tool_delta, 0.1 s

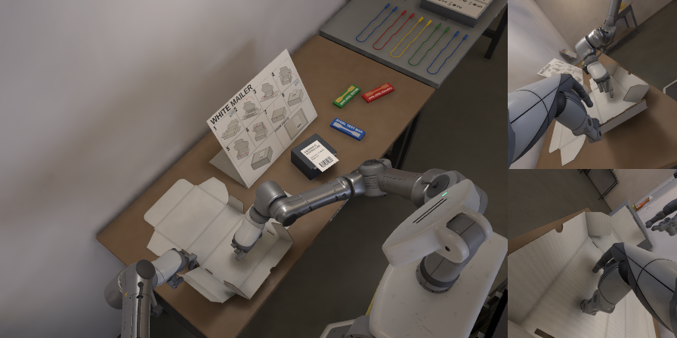R -115 1359 622, -18 97 13, -58 0 -81, 42, tips 12 10 134, 14 90 134, 7 47 78, -11 44 70. L -274 1228 489, 16 97 16, -60 22 -76, 14, tips 16 -29 122, 18 -72 123, 7 -47 80, -11 -44 71. Base. Camera 1376, -6 82 56, 100 7 0

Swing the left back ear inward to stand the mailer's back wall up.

R505498512500502500503t500499500i502503501m500500499r500500499 L461477514490504499498t500498500i500500500m500500500r500500500 B500500500
